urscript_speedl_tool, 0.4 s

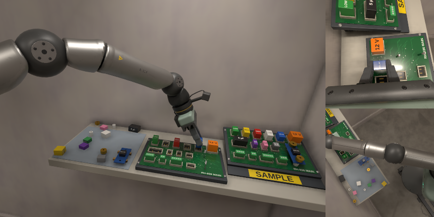R 150 347 586, 49 87 -9, -17 0 -99, 27. Base. Camera 401, 2 37 93, 100 -6 0

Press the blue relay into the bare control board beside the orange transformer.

speedl(in_tool([-0.035, 0.000, 0.058, 0.00, -0.03, -0.02]), a=5)
rq_move(255)
set_base([0.000, 0.000, 0.000])
